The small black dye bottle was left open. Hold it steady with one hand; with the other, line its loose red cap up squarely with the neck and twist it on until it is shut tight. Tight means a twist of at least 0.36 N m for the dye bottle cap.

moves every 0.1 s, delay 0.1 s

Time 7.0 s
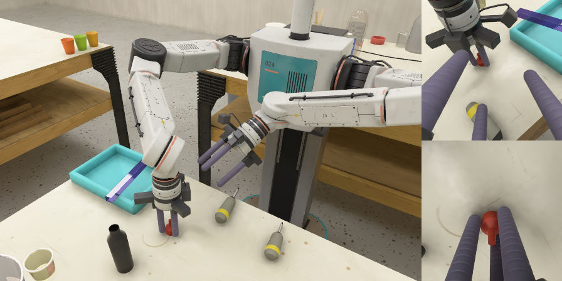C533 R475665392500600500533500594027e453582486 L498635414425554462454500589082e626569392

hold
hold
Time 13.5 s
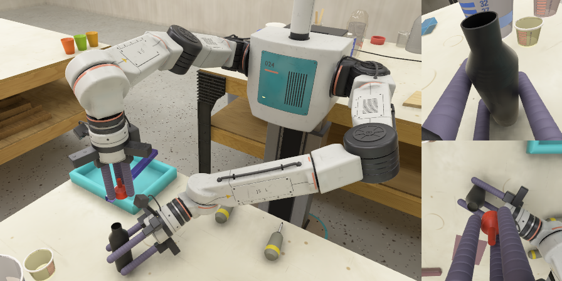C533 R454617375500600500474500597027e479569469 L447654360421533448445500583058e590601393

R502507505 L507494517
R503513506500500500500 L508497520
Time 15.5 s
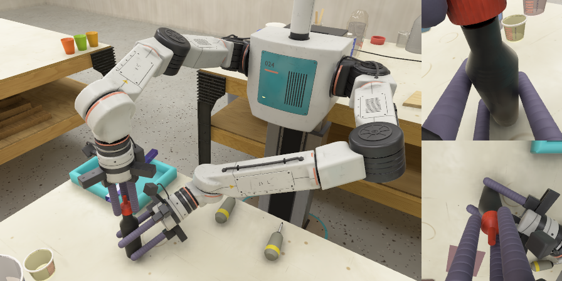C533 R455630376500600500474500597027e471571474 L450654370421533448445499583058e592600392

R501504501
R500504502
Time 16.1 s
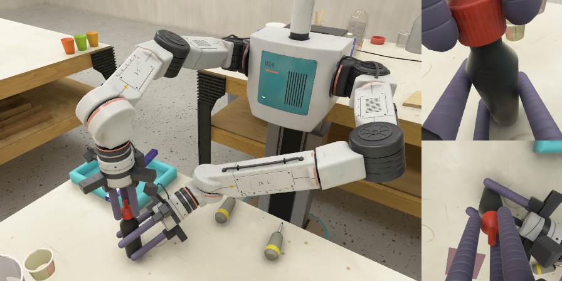C533 R455633376500600500474500597027e471573473 L450654370421533448445500583058e593600392

R501505502
R502505503
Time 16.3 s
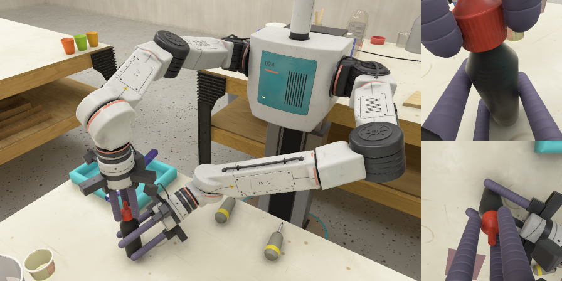C533 R455634375500600500474500597027e470573473 L450654370421533448445499583058e593599392

R501499502500500500500 L501499501500500500500
R501499502
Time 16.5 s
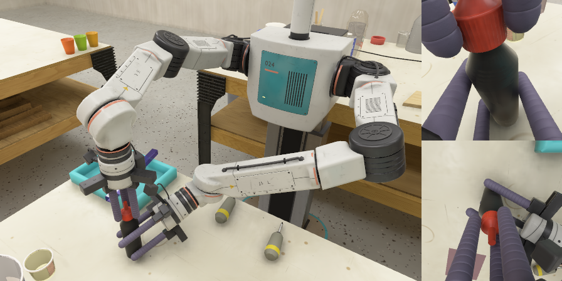C533 R455634375500600500474501597027e470573474 L450654370421533448445499583058e592600392

hold
hold
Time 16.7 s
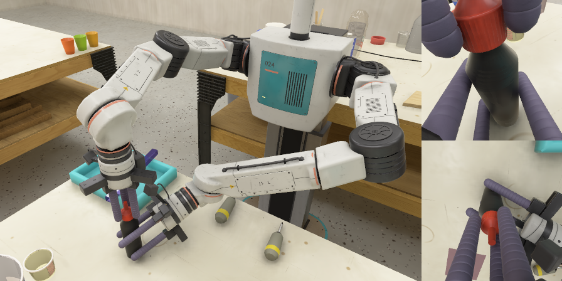C533 R455634375500600500474500597027e470573474 L450654370421533448445499583058e593599392

hold
hold
R501500503501513500500
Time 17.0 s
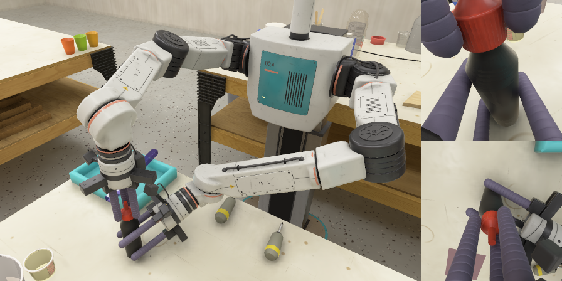C533 R455634375500600500474500597027e470573474 L450654370421533448445499583058e593600392

R501500503501528500500
R501500503500535500500
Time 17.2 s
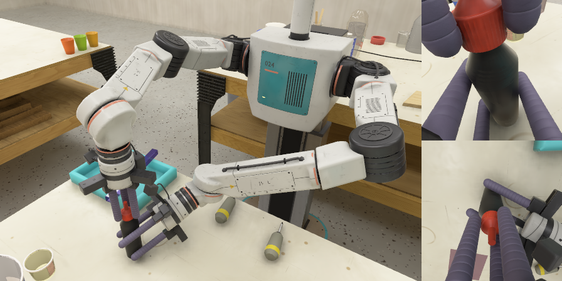C533 R455634375500600500482500598027e470573473 L450654370421533448445499583058e593599392

R501500503500538501500
R501500503501540500500
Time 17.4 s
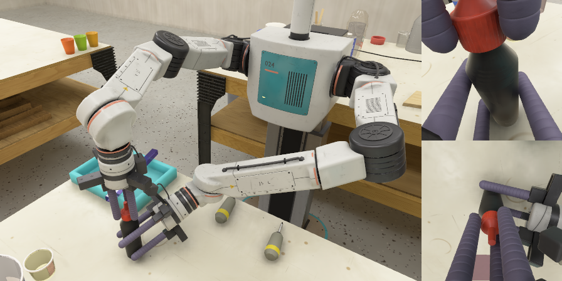C533 R455634376500600500509500600027e470573474 L450654370421533448445499583058e593599392

R501501502501540500500
R501501502501540500500
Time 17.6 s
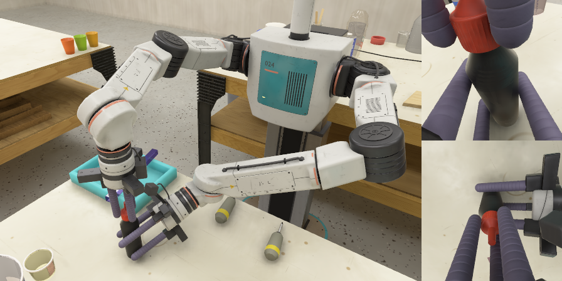C533 R455634376500600500538500592027e470573474 L450654370421533448445499583058e593599392

R501501503500540500500
R501501503500540500500
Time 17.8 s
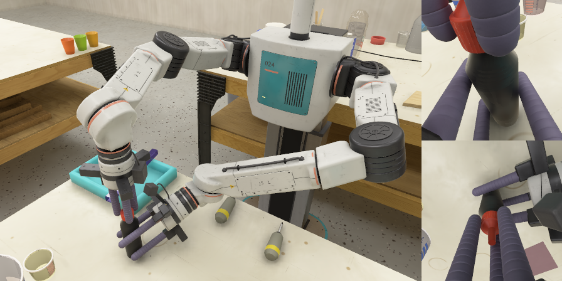C533 R455634375500600500564500577027e470573473 L450654370421533448445499583058e593599392

R501501503501540500500
R501501502501540500500
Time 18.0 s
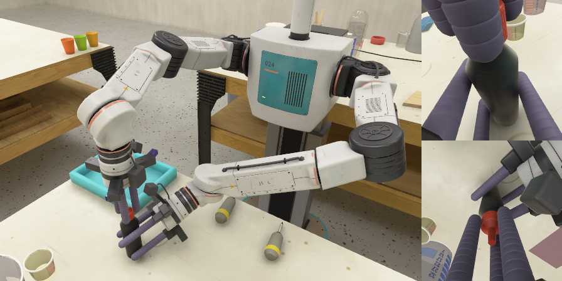C533 R455634376500600499584500554027e469573474 L450654370421533448445499583058e593599392

R501501502501540500500
R501501503501540500500
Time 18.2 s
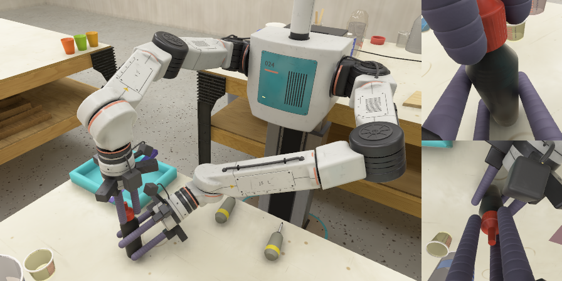C533 R455634375500600500597500526027e470574474 L450654370421533448445499583058e593599392

R501501503500541500500
R501501503500540500500
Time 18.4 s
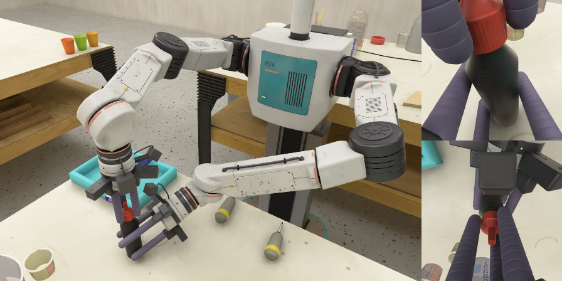C533 R455634375500600500600500495027e470574473 L450654370421533448445499583058e593599392

R501501502501540500500
R501501502501540500500
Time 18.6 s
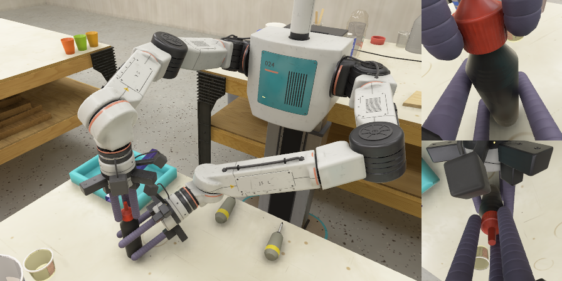C533 R455635376500600500594500465027e469574474 L450654370421533448445499583058e593599392

R501501502500540500500
R501501503500540500500
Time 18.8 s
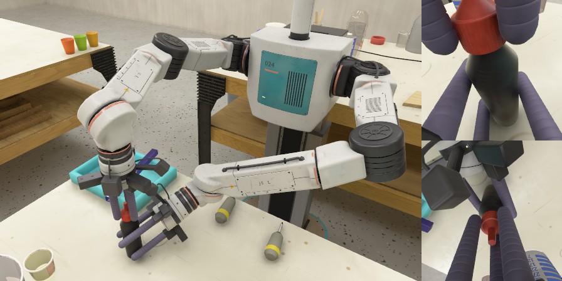C533 R455635375500600500579500438027e470574473 L450654370421533448445499583058e593599392

R501501503500540500500
R501501502500540500500
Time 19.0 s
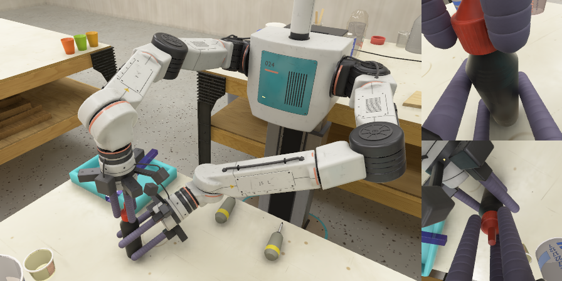C533 R455635376500600500556500417027e469574474 L450654370421533448445499583058e593599392

R501501502501540500500
R501501502500540500500
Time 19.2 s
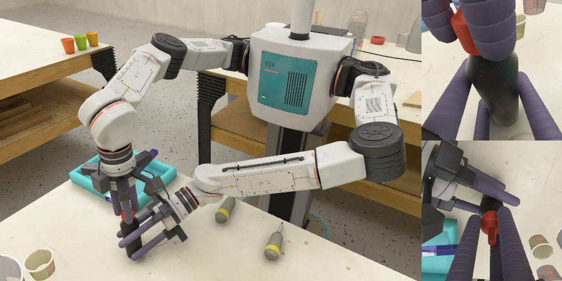C533 R455635376500600500529500404027e469575474 L450654370421533448445499583058e593599392

R501501503500540500500
R500501503500540499500
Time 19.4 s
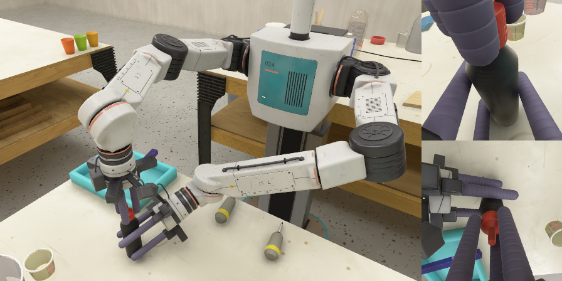C533 R455635375500600500498500400027e469575474 L450654370421533448445499583058e593600392

R500501502500540500500
R501501502500540500500
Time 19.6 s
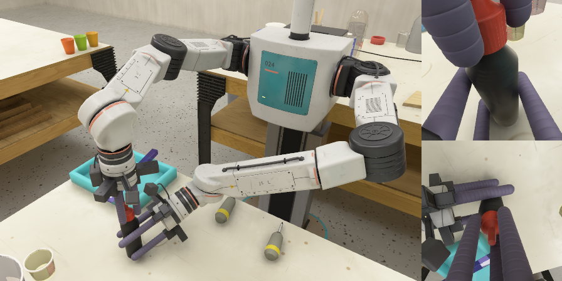C533 R455635376500600500468500405027e469575474 L450654370421533448445500583058e593599392

R501501502500540500500
R501501503500540500500
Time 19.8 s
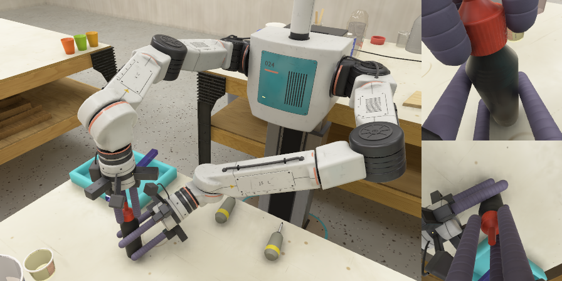C533 R455635375500600500441500419027e469575474 L450654370421533448445499583058e593599392

R501501503500540500500
R501501502500538500500
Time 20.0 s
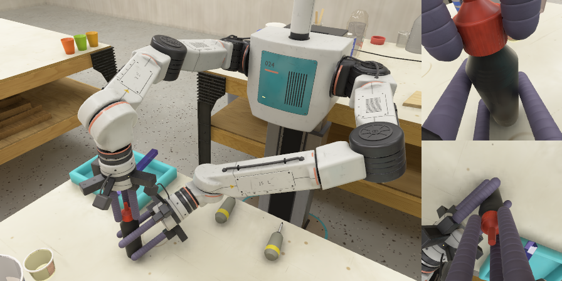C533 R455635376500600500420500441027e469576474 L450654370421533448445499584058e593600392

R501501502500537500500
R501501502500533500500
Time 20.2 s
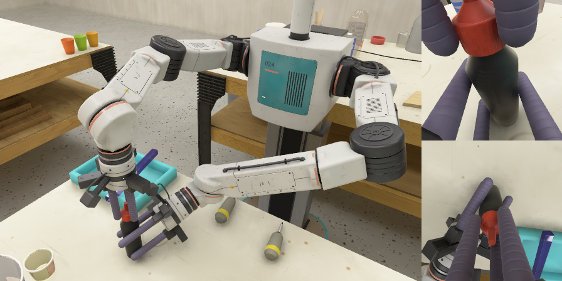C533 R455635376500600500406500465027e469576474 L450654370420533449446499584058e593600392

R500501502500529500500e503509496
R499501502500525500500
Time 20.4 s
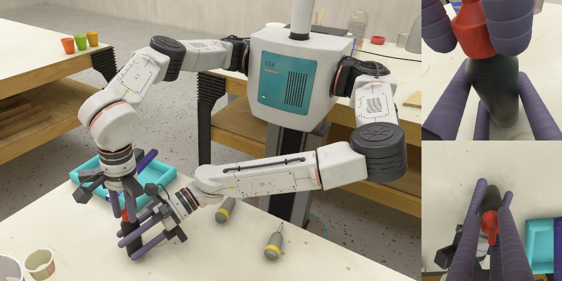C533 R455635376500600500401500489027e469576474 L450654370420533450446499584058e593600392

R498501502500520501500
R498501501500513501500
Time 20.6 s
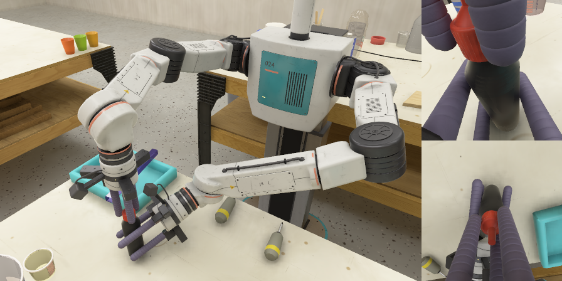C533 R456635376501600500400501508027e468577474 L450654369421533448445499584056e593600392

L502499501
hold
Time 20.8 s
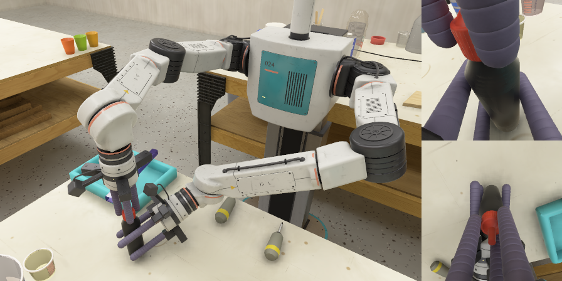C533 R455635376501600501401501516027e469578473 L450654370420533450446499584056e593600392

hold
R499501502500511501500
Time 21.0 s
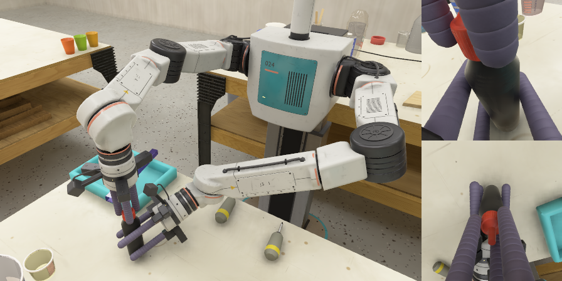C533 R455635376501600501402501517027e469578473 L450654370420533450446499584056e593600392

R499501502500521502500
R499501501500523501500
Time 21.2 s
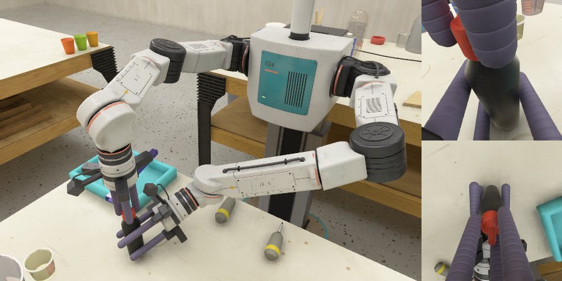C533 R455635376501600501403501522027e469578473 L450654370420533450447499585056e593600392

R499501501500521501500
R499501502499515501500
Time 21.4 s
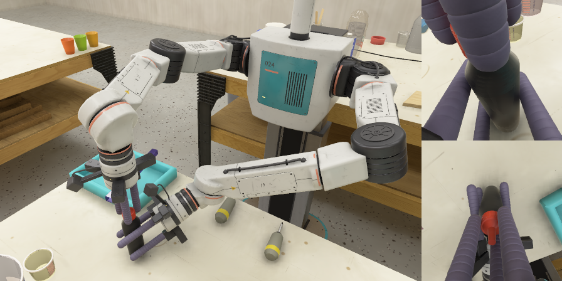C533 R455635376501600501407500537028e469578473 L450654370419533451448499585056e593600392

R499501502
hold
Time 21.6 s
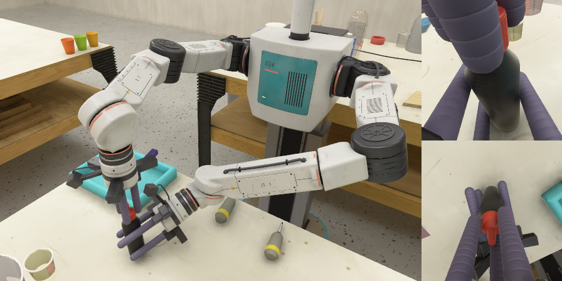C533 R455635376500600501411500545027e468578474 L450654370420533451447499585056e593600392

hold
R501499502500500500500 L501499501500500500500
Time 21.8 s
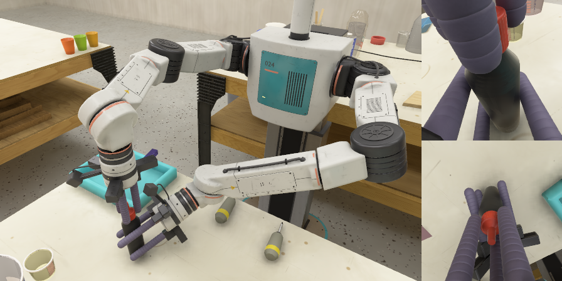C533 R455635376500600500412500547027e468578474 L450654370420533450447500585056e593599392

hold
hold
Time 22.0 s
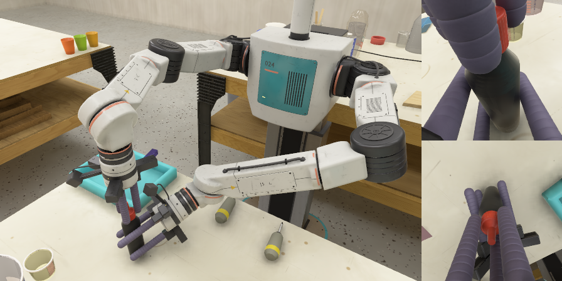C533 R455635376501600500412500547027e468578474 L450654370420533450447500585056e593599392

hold
R501499502500500500513 L501499501500500500517
hold
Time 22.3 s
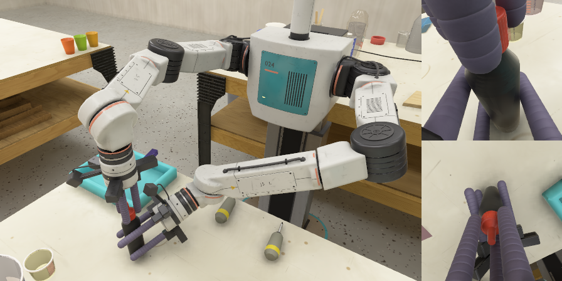C533 R455635376501600500412500547027e468578474 L450654370420533450447500585056e593599392

hold
hold
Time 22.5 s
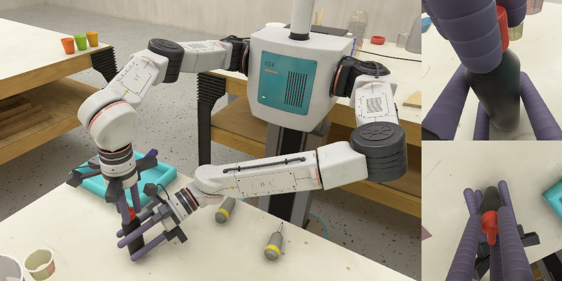C533 R455635376501600500412501547032e468578474 L450654370420533450447500585070e593599392

L501499501500500500506
R500491502500502501500 L507496505500498501500
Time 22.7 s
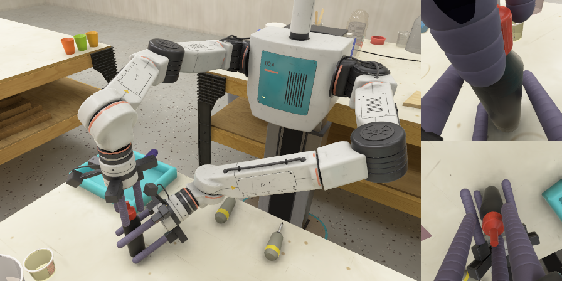C533 R455635376501600500412500547040e468578474 L450654370420533450447500585078e593599392

R500480503500502501503 L516492511500497501506
R503468506497496501500 L525486517
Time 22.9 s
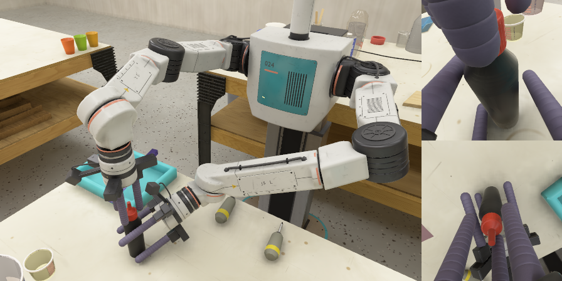C533 R455633376500600500412500548043e468577474 L452654371421533449446499584084e594599392

R505460510494490503516 L531482520
R504465513493486505500 L528482518
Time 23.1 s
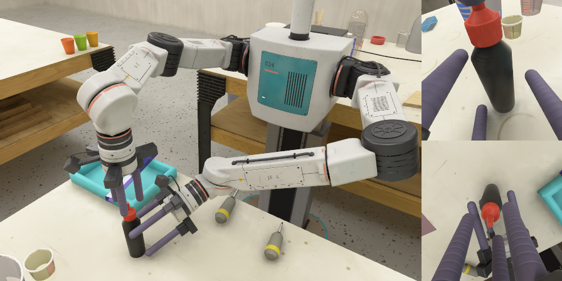C533 R456625377499600497410500544048e467573476 L458651375421533448445499583085e598597391

R504476512492483505500 L521485515
R504484510491481506500 L517487512
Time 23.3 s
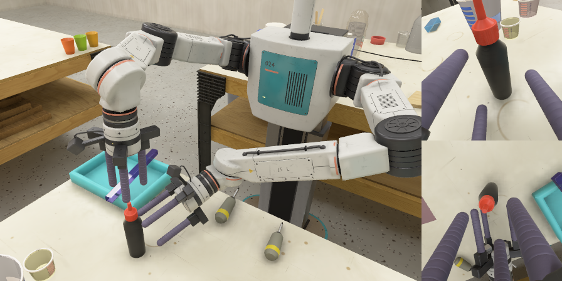C533 R457618380495599491406498533059e462568482 L464647379421532448445499583085e603594389

R504484510491482506500 L516487511
R506484514493486505500 L516486510
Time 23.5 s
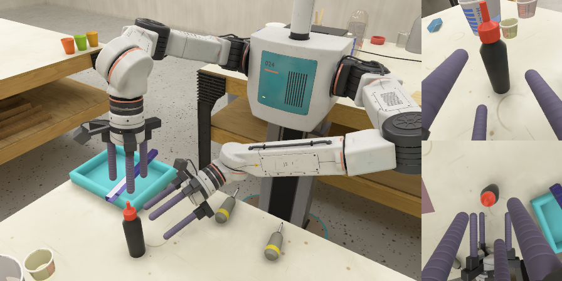C533 R457615381492598483402495519059e456567488 L467644381421533448445499583085e606591389

R507485514496491504500 L514487509
R505492509498496502500 L508492506
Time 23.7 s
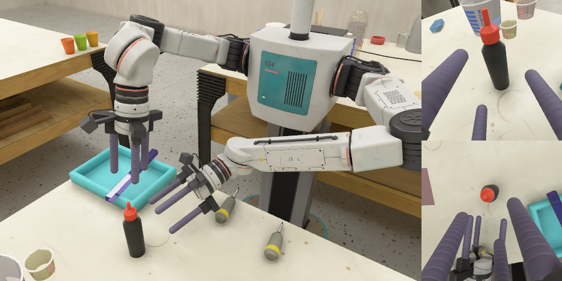C533 R458611385490597477401492510059e452565495 L471641383421533448445499583085e609589389

hold
hold
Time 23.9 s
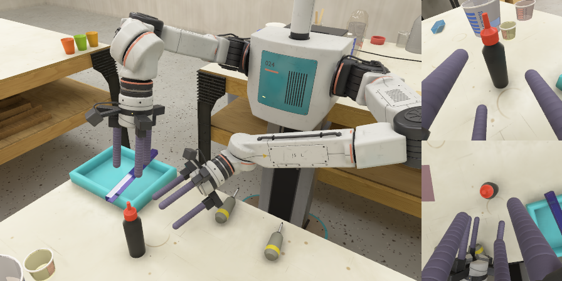C533 R459610386490596476401491508059e450564497 L472640384421533448445499583085e611588389

hold
hold
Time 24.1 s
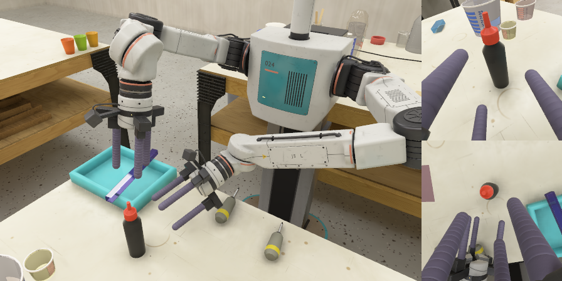C533 R459610385490597476401492508059e450565497 L472641384421533448445499583085e611588389

hold
R501497501 L502498501
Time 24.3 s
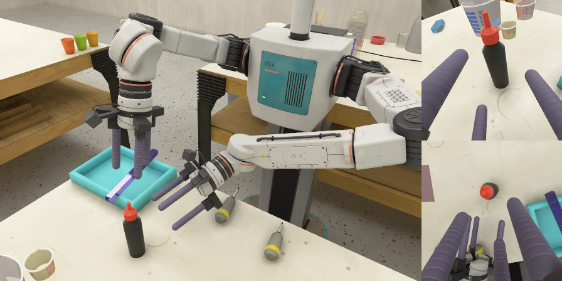C533 R459610386490597476401492508059e450565497 L472641384421533448445499583085e611588389

hold
hold
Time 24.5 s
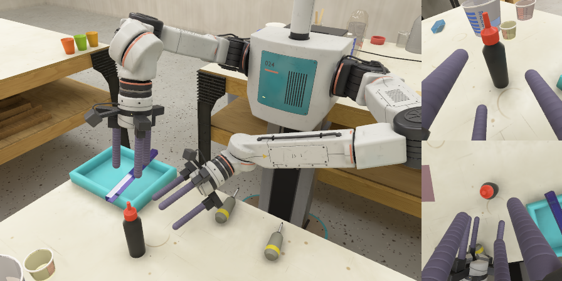C533 R459610386490597476401492508059e450564497 L472640384421533448445499583085e611588389

hold
hold
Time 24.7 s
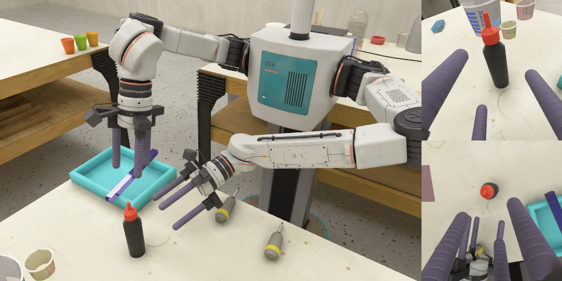C533 R459610385490597476401492508059e451564497 L472640384421533448445499583085e611588389

hold
hold
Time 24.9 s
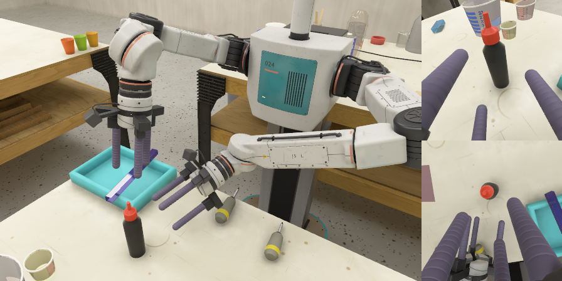C533 R459610385490597476401492508059e451564497 L472640384421533448445499583085e611588389

hold
hold
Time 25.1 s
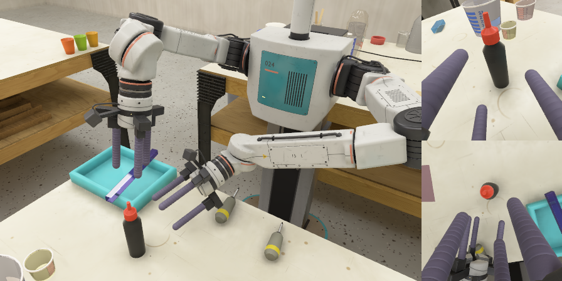C533 R459610385490597476401492508059e451564497 L472640384421533448445499583085e611588389

hold
hold
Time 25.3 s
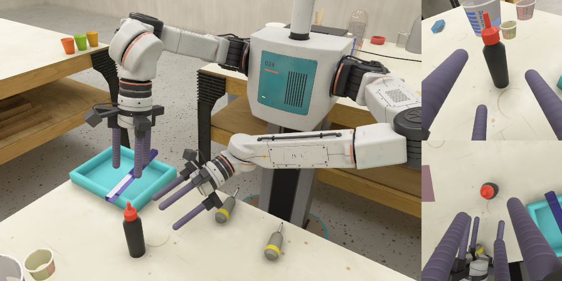C533 R459610385490597476401492508059e451564497 L472640384421533448445499583085e611588389

done
